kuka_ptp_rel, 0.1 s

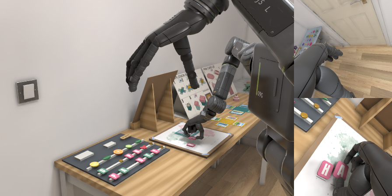R joints 52 101 -119 127 -10 -50 128, 180 -483 39, 0 0 -100, 77 -64 0, 21, tips 17 22 107, 17 70 108, 6 45 63, -10 42 56, -22 42 51. L joints 95 59 -49 112 79 -107 46, 417 284 495, 0 0 -100, -100 0 0, 96, tips 15 12 123, 21 -106 124, 4 -106 125, -13 -107 122, -28 -104 102. Torso joints 383. Base. Camera 473 798 609, -4 -96 -27, -100 5 0

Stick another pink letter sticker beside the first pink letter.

R: PTP_REL {A1 -0.16, A2 -0.63, A3 -0.68, A4 -0.73, A5 -1.00, A6 -0.03, A7 1.22}
R: GRIP(5.5)
